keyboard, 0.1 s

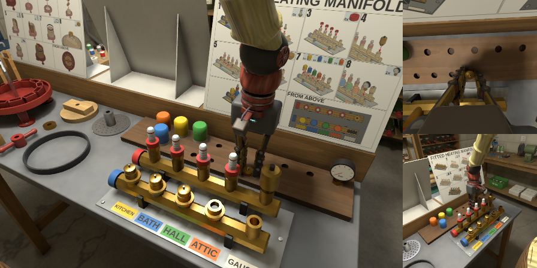R 106 434 444, 0 100 0, 89 0 -46, 23. Base. Camera 1322, -1 60 80, 100 2 0

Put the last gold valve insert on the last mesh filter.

> a1 r12 x13
